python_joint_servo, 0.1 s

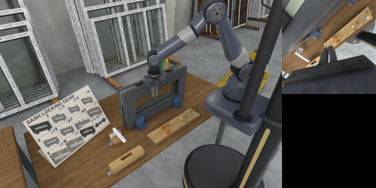R joints -54 41 82 0 58 78, 343 388 1009, -1 -1 -100, -41 -91 1, 8. Torso joints 588. Base. Camera -336 953 1629, 67 -47 -57, -60 -80 -6
arm.servo_j([-0.940, 0.708, 1.430, 0.000, 1.014, 1.364])
arm.gripper.move(0.008)
torso.move(0.588)
base.move(0.000, 0.000, 0.000)

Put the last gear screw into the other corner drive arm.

arm.servo_j([-0.937, 0.726, 1.261, 0.004, 1.163, 1.264])
arm.gripper.move(0.000)
